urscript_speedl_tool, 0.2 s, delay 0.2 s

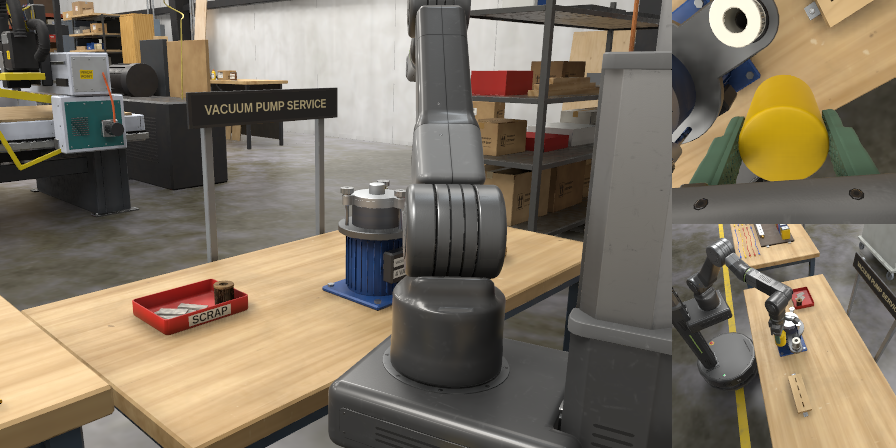R 255 226 1402, 0 100 0, 95 0 30, 57. Base. Camera 514, 0 25 97, 100 0 0

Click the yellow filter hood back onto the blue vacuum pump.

speedl(in_tool([0.145, -0.065, 0.007, 0.00, 0.00, 0.00]), a=5)
rq_move(144)
set_base([0.000, 0.000, 0.00])
